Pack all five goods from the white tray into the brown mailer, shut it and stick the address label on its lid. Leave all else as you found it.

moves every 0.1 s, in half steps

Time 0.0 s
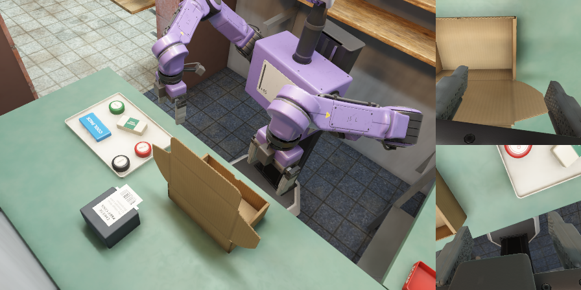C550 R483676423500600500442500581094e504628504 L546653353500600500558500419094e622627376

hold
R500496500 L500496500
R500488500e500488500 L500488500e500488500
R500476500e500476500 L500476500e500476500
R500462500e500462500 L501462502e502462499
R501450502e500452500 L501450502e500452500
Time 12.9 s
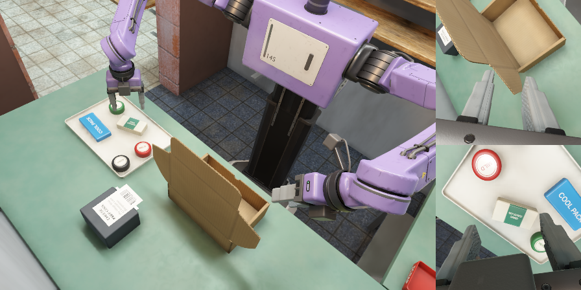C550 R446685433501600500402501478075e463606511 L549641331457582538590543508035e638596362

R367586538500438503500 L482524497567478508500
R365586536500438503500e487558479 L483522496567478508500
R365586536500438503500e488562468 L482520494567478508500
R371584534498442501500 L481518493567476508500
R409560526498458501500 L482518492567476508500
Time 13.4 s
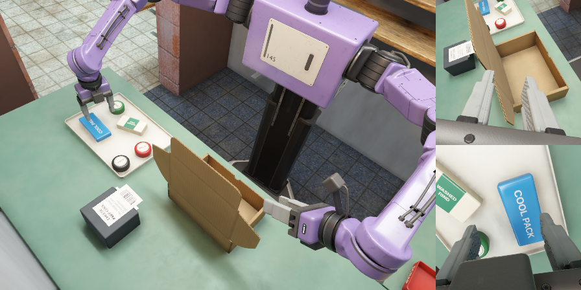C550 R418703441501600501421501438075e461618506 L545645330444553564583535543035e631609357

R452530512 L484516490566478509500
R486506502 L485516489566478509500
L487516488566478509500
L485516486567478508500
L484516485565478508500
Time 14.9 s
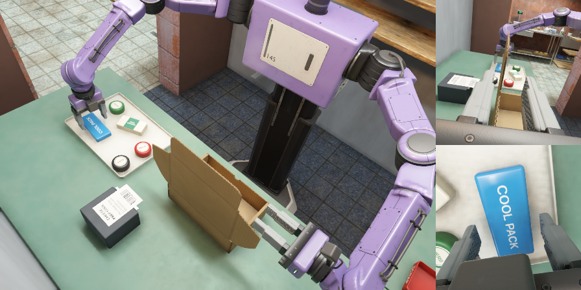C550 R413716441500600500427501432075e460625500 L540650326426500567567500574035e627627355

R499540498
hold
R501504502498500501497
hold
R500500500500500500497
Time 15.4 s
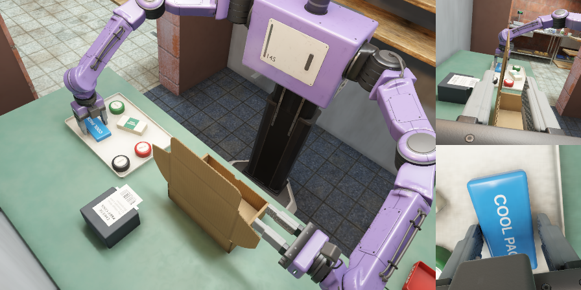C550 R412721441500600500427500432069e460627498 L540650326426500567567500574035e627627355

R500500500
R500500500500500500497
hold
R500498500500500500497
hold
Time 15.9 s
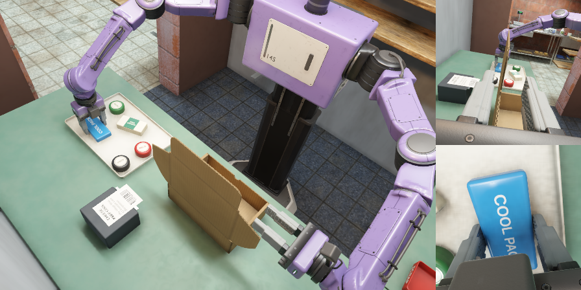C550 R412721441500600500427500432060e460627498 L540650326426500567567500574035e627627355

R500500500500500500497
hold
R500500500500500500497
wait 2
R502492499
R507452496
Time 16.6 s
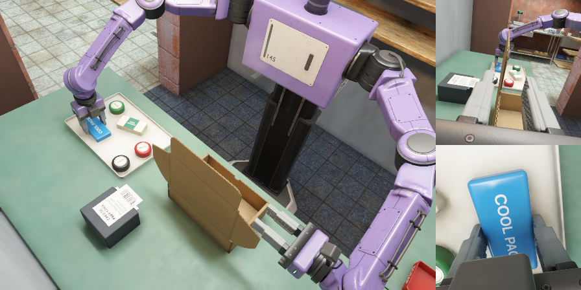C550 R412720441500600500427500432058e460627498 L540650326426500567567500574035e627627355

R519408492500504500500e499458535
R554396474500516500500
R594414456500532500500
R624444441500542500500
R637464435500548500500e506456495
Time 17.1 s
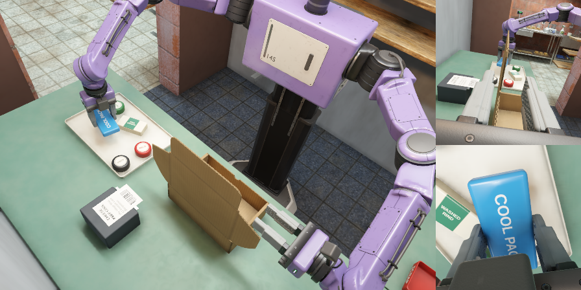C550 R428704434500600500416499446058e461617504 L540650326426500567567500574035e627627355

R640476433502548499500e506464476
R643480433502546499500
R643478433502546499500
R646478433500546500500
R644478432500546500500e521458432
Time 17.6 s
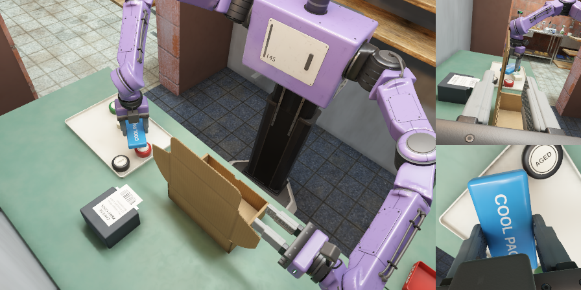C550 R457699420499600500403500477058e463608496 L540650326426500567567500574035e627627355

R640480430499546498500
R636484425499546498500
R631488416499546498500e545468398
R626492408500546500500e554478388
R621494399500546500500e563488386
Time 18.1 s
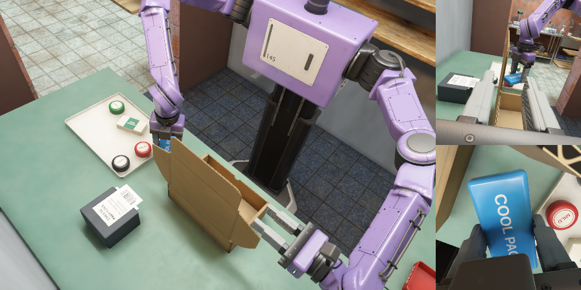C550 R485697403499600500401499510058e471601477 L540650326426500567567500574035e627627355

R619498396499546498500e571494386
R619498396499546498500e579502390
R616498395499546498500e586508395
R616498395499546498500e593518399
R617498394499546498500e599526407
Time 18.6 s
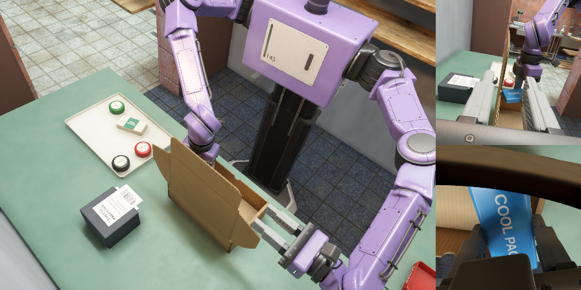C550 R509697381500600501410500543058e487601453 L540650326426500567567500574035e627627355

R616498393497546500500e606536412
R616498393498546501500e612546422
R608498399498544501500
R579498429497532500500
R543498464
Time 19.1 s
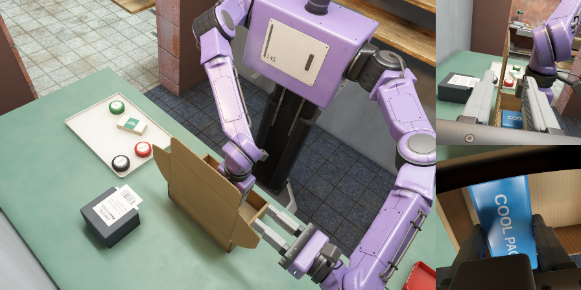C550 R531697361500600501426499567058e510611437 L540650326426500567567500574035e627627355

R511498488
hold
hold
hold
hold
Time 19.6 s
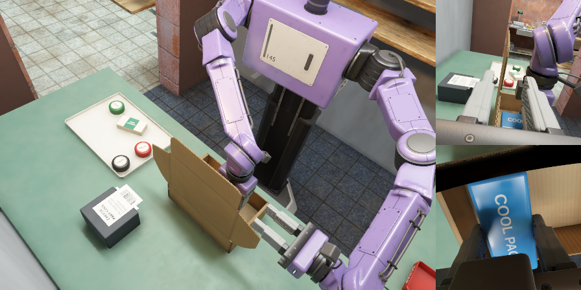C550 R532697361500600500427500568058e512611436 L540650326426500567567500574035e627627355

R500538500
R498576501
R498610501
R499614498e508588488
R502596499e508584491
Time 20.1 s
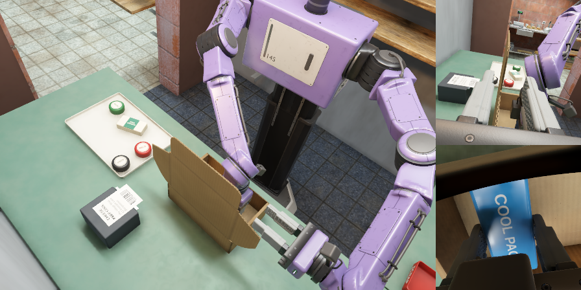C550 R531714360500600500427500568058e514621434 L540650326426500567567500574035e627627355

R501570502500500500500
R498538501
hold
hold
hold
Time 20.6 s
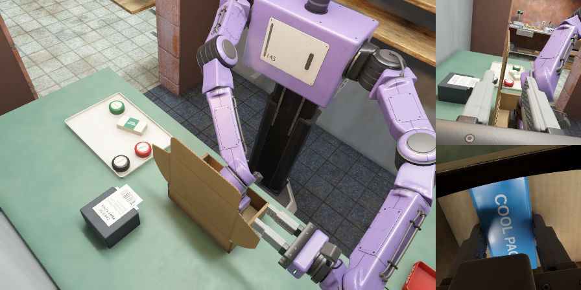C550 R531721361500600500427500568058e514629434 L540650326426500567567500574035e627627355

R500500500500500500509
hold
hold
hold
R500492500
R500448500
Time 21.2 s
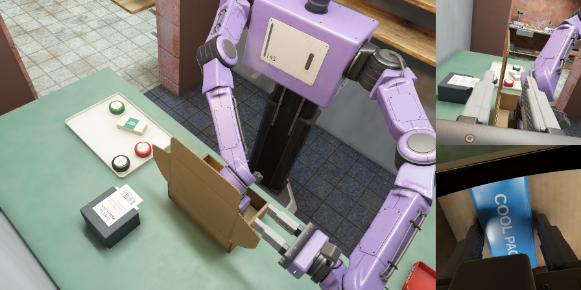C550 R531720361500600500427500568067e514629434 L540650326426500567567500574035e627627355

R498398501500500500503
R485368513500492500500e457400521
R468374533500480500500e439400534
R437412559500462500500e412416551
R413450583502444499500e397434564
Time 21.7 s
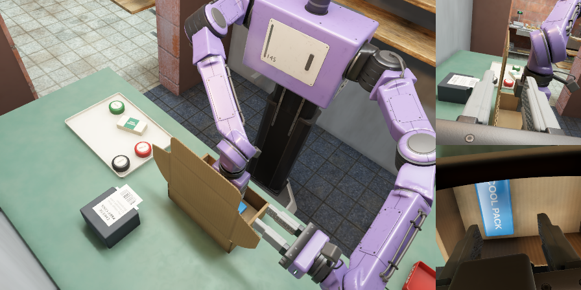C550 R525698366500600499418500558070e505611439 L540650326426500567567500574035e627627355

R395482598503432500500e386456579
R387494605502426499500e385474588
R387500608503426500500e389486598
R387500608503426500500e397494604
R387502608503426500500e406500612
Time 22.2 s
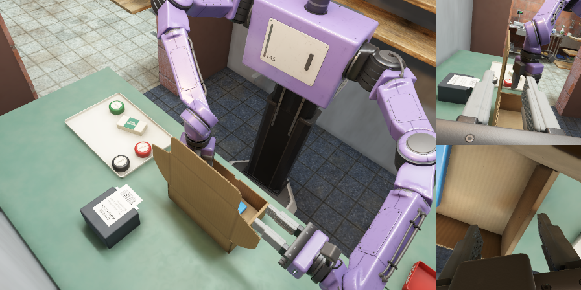C550 R502696387500600500400500510070e482605457 L540650326426500567567500574035e627627355

R385502609500426500500e414508618
R387508610500426500500e422518625
R388512612501426502500e434524625
R388518612503426500500e445532623
R391522612503426500500e456534624
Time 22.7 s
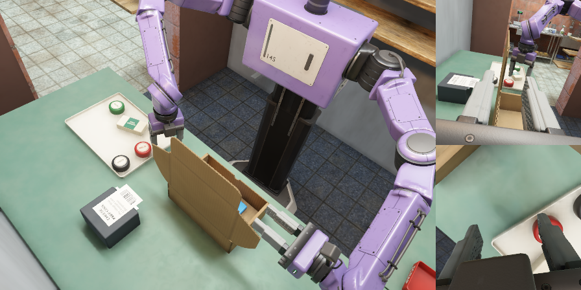C550 R479698410500600499409500458070e466608483 L540650326426500567567500574035e627627355

R391524612503426500500e466538626
R394524612501426502500e476542623
R393524612501426502500
R393524612501426502500
R392524611501426502500
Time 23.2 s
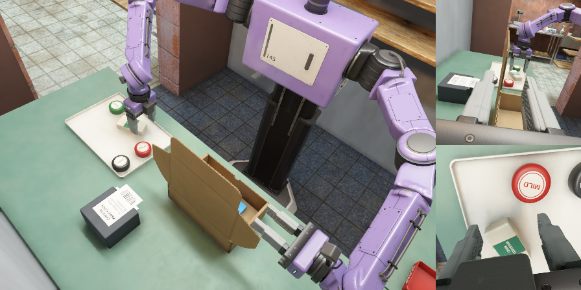C550 R456703433500600500444500417070e461616509 L540650326426500567567500574035e627627355

R398522606500432500500
R428516575500450500500
hold
R489502512
R500500500
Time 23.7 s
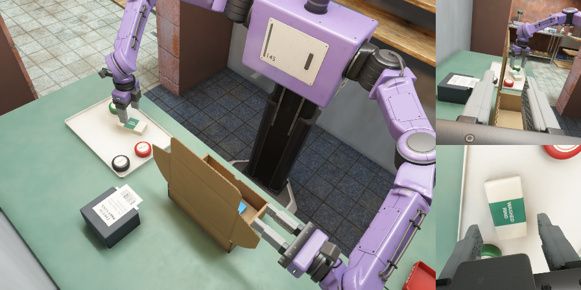C550 R445706445500600499469500405070e462620521 L540650326426500567567500574035e627627355

hold
hold
hold
R500538500e497514490
R502572499501502502500e493524477
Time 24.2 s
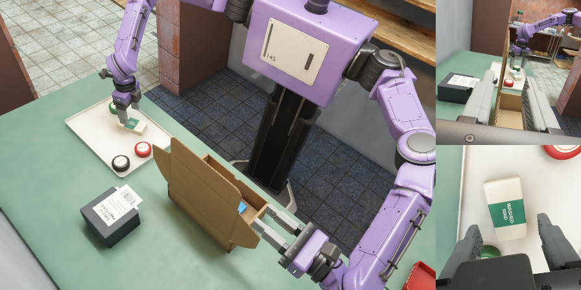C550 R445708445500600500468500405070e462620521 L540650326426500567567500574035e627627355

R503590500e492526470
R502578499500502500497
R502548499500500500500
R501522502500500500497
hold
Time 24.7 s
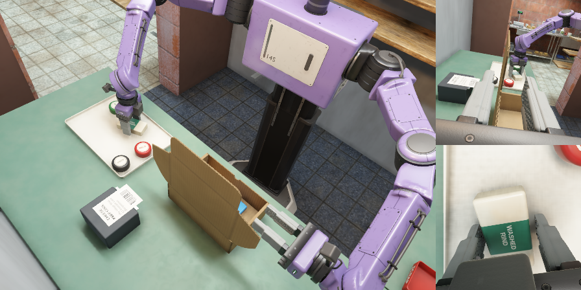C550 R445721445500600501468501405064e461624516 L540650326426500567567500574035e627627355

R501500502500500500497
hold
R500500500500500500497
hold
R500500500500500500497
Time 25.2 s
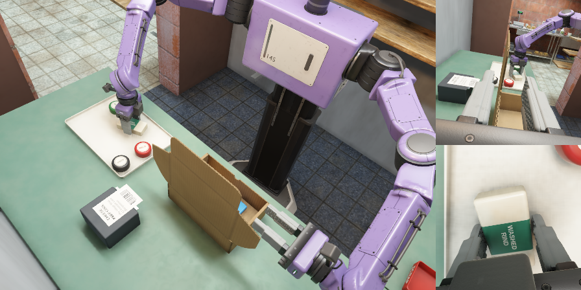C550 R445721445500600501468501405055e461624516 L540650326426500567567500574035e627627355

hold
R500500500500500500497
hold
R500500500500500500497
hold
R502492499
R503452495
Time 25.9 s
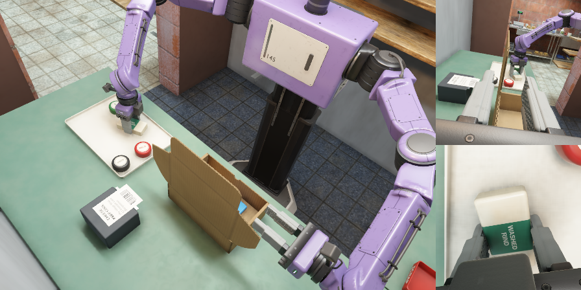C550 R445721445500600501468501405052e461624516 L540650326426500567567500574035e627627355

R511408488500504500500
R528398471500520500500
R546416455500538500500
R563446438500556500500e496472459
R574464426500564500500e495476439
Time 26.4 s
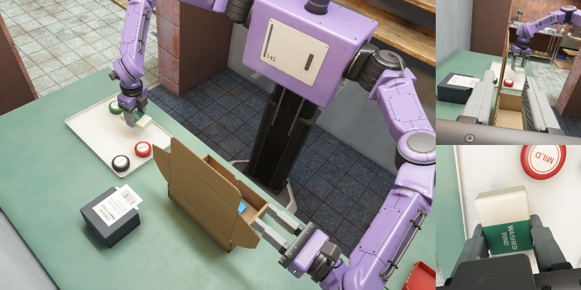C550 R453704437500600500447500415052e461618516 L540650326426500567567500574035e627627355

R580474421500568500500
R583478418500568500500
R583478418500570500500
R583478418500570500500
R583478418500570500500e517470409
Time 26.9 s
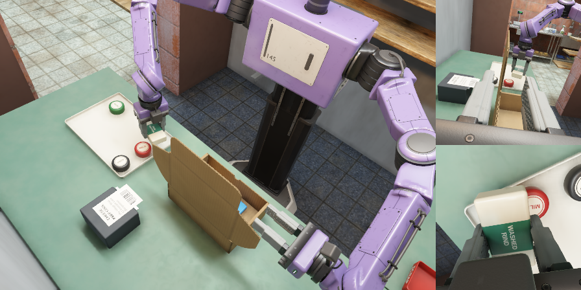C550 R470699420500600501413500451052e462611498 L540650326426500567567500574035e627627355

R583480418500568500500
R584484417499568498500
R584488417497568500500
R586492419498570501500e544476401
R584496417500570500500
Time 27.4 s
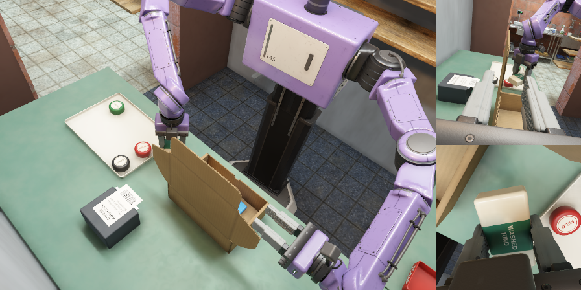C550 R487697403500600501400500499052e469605478 L540650326426500567567500574035e627627355

R584498417500570500500
R584500417499568498500
R583498418498568501500e568492413
R584498417498568501500e572500418
R584498417498570501500e574508421
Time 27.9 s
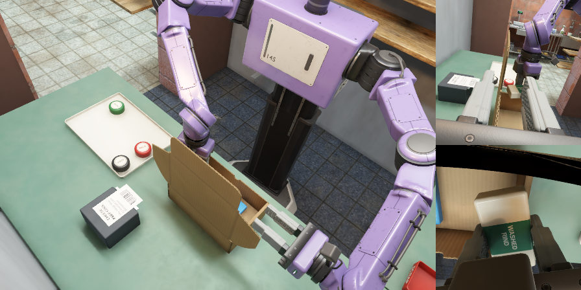C550 R505697385500600501412499547052e482603458 L540650326426500567567500574035e627627355

R580498421497566500500e575508428
R557498443499546498500
R531500471499524498500
hold
hold
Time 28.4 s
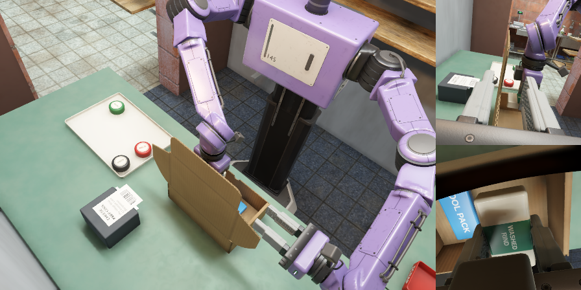C550 R515697376500600501427500568052e493604448 L540650326426500567567500574035e627627355

R497498503
hold
hold
R500538500
R500576500
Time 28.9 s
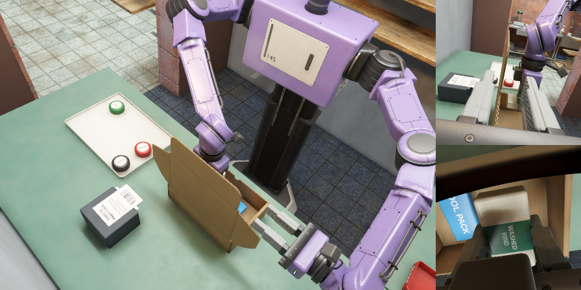C550 R514699376500600500427500568052e492605448 L540650326426500567567500574035e627627355

R498610501
R498614501e509568477
R500596500e508560482
R501570502e505548488
R501538502e505528490
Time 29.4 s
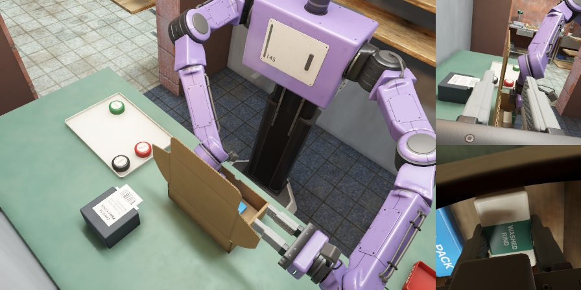C550 R514720376500600501427500568052e494617443 L540650326426500567567500574035e627627355

Re499514498
hold
hold
hold
hold
R500500500500500500509
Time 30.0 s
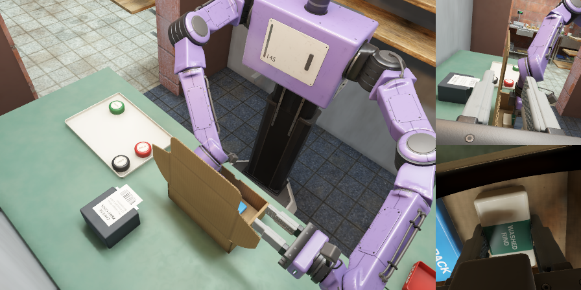C550 R514721376500600500427500568052e494619443 L540650326426500567567500574035e627627355

hold
hold
hold
R500474500
R500428500
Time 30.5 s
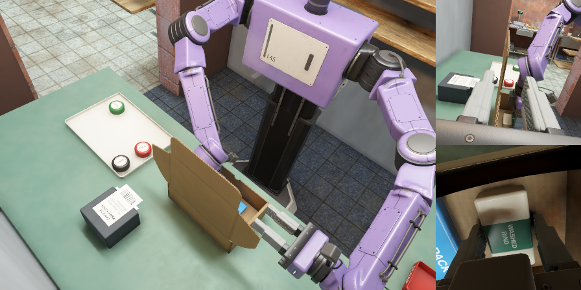C550 R514719376500600500427500568061e494619443 L540650326426500567567500574035e627627355

R494386505500498500514
R485370516500494500500e477414538
R463390534500480500500e457430555
R439426555500460500500e438454569
R418464573502444499500e424478581
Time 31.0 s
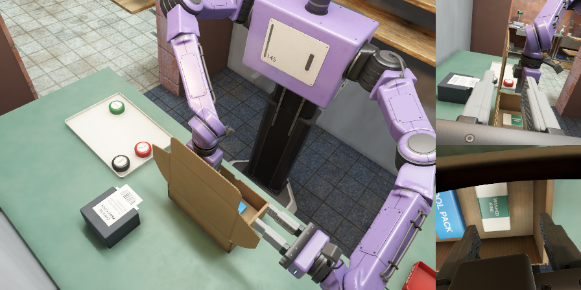C550 R508698382500600499418500557075e488604452 L540650326426500567567500574035e627627355

R404486585503436500500e418496589
R398496593503432500500 L498500501
R398500596501432502500
R396502594500432500500
R397506591500432500500e439522607
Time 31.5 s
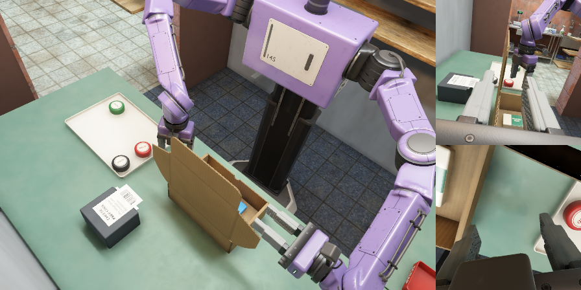C550 R487697401500600499401500512075e472603472 L540650326426500567567500574035e627627355

R394514585502432499500e448532602
R391526575503432500500e458542589
R389538567501434502500e467548575
R387548555501434502500e474554562
R407544543501444502500
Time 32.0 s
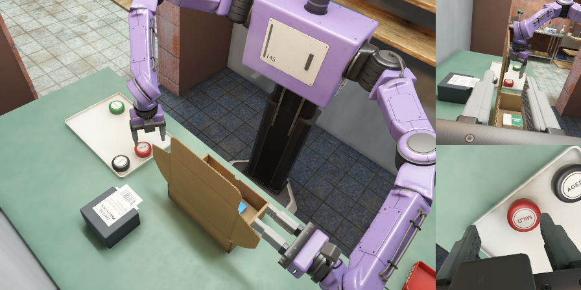C550 R464703416500600500407500464075e463612491 L540650326426500567567500574035e627627355

R440530525
hold
hold
hold
R502498499500500500500
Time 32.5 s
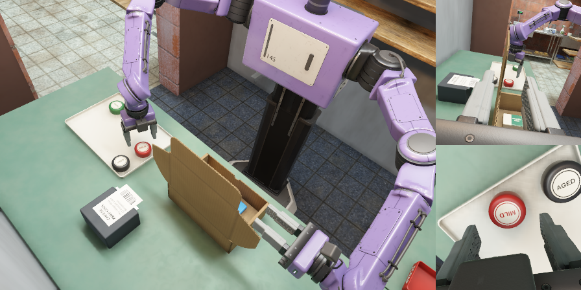C550 R459706418500600501411500455075e462615494 L540650326426500567567500574035e627627355

hold
R500500500
R500506500
R502538499
R502570499
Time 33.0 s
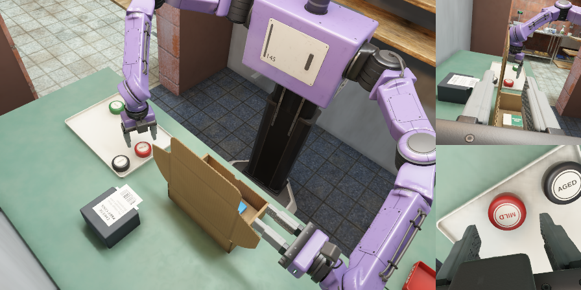C550 R459709418500600501411500455075e462616493 L540650326426500567567500574035e627627355

R503586500
R500576500500500500497
R503548500
R500522500498500501497
hold
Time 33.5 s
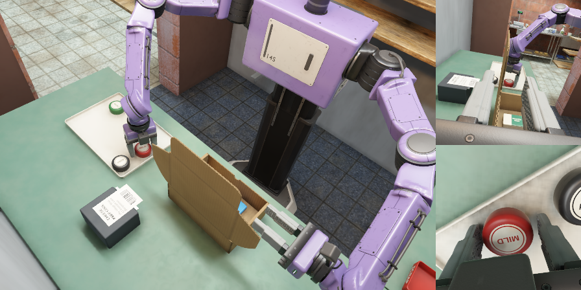C550 R459721417500600501411500455069e462621488 L540650326426500567567500574035e627627355

R501500502498500501497
hold
R500500500500500500497
hold
R500500500500500500497
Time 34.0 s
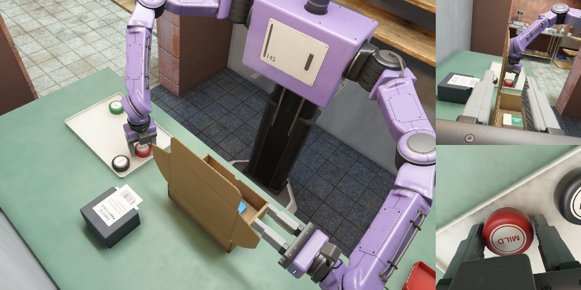C550 R459721418500600500411500455060e462621489 L540650326426500567567500574035e627627355

hold
R500500500500500500497
hold
R500500500500500500497
hold
R502490499
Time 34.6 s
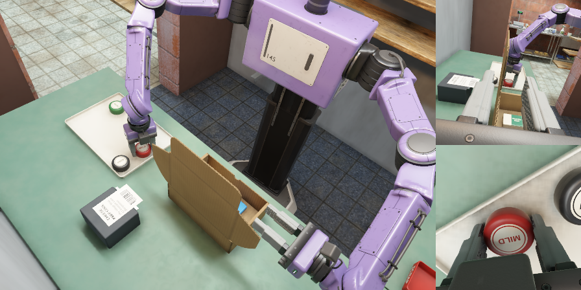C550 R459721418500600500411500455057e462621489 L540650326426500567567500574035e627627355

R506448498e499480517
R516402491500502500500e500460524
R548380480500518500500
R585388464500538500500
R612418443502554499500
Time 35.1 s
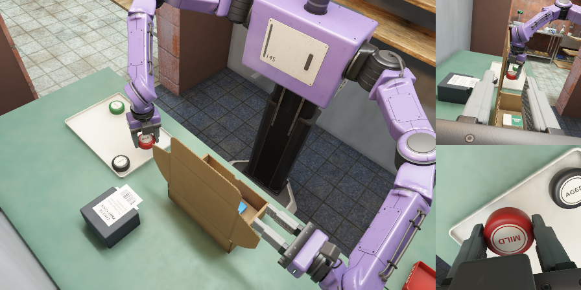C550 R465704415500600500407500462057e463613491 L540650326426500567567500574035e627627355

R625442424502560499500e535450418
R622468406502560499500e546464394
R619484396500560500500e557478382
R614494387500560500500e571486376
R614498384500560500500e580500376
